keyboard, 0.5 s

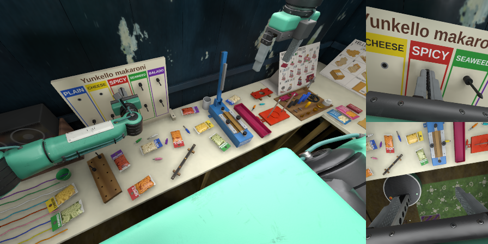R 267 226 416, 0 100 0, 90 0 44, 110. L -272 442 538, -43 0 90, 90 0 43, 4. Base. Camera 746, 1 77 63, 100 -1 0

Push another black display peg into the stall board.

R> w1 L> d2 s5 z22
